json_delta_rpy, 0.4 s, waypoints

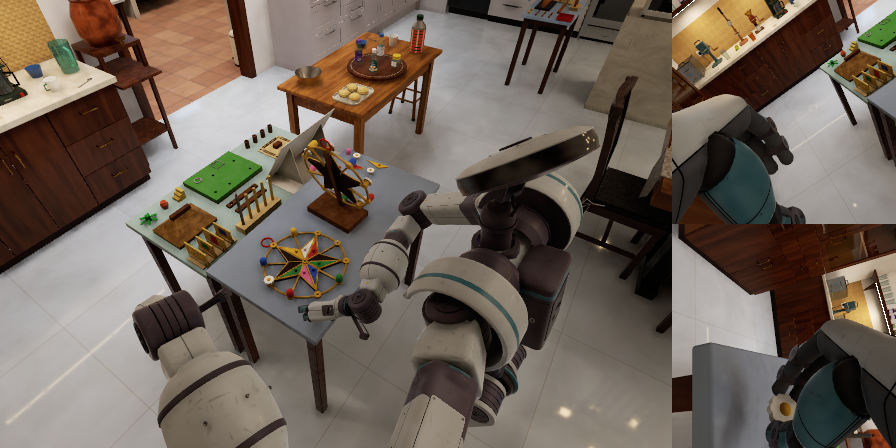R 492 134 857, 55 -33 -77, 64 76 14, 29, tips 22 34 153, 34 82 154, 9 84 154. L 464 582 1334, 4 0 -100, -100 0 -4, 50, tips 21 -23 153, 34 -93 155, 9 -93 155. Base. Camera -61 690 2085, 44 -54 -71, -79 -62 -2

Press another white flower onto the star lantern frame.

{"right": {"position": {"x": 23.8, "y": -31.4, "z": 7.5}, "rotation": {"roll": 9.9, "pitch": 14.3, "yaw": 4.0}, "grip": 0.12, "thumb": {"thumb_x": 2.1, "thumb_y": 26.9, "thumb_z": -9.0}, "index": {"index_x": -1.9, "index_y": -12.8, "index_z": -3.8}, "middle": {"middle_x": -0.2, "middle_y": -14.0, "middle_z": -5.0}}, "left": {"position": {"x": 0.2, "y": 0.2, "z": -0.4}, "rotation": {"roll": 0.0, "pitch": 0.1, "yaw": 0.0}, "thumb": {"thumb_x": 0.2, "thumb_y": 0.5, "thumb_z": 0.0}, "index": {"index_x": 0.0, "index_y": -0.1, "index_z": 0.0}, "middle": {"middle_x": 0.0, "middle_y": -0.1, "middle_z": 0.0}}, "base": {"forward": -0.1, "left": 0.0, "turn_left": 0.0}}
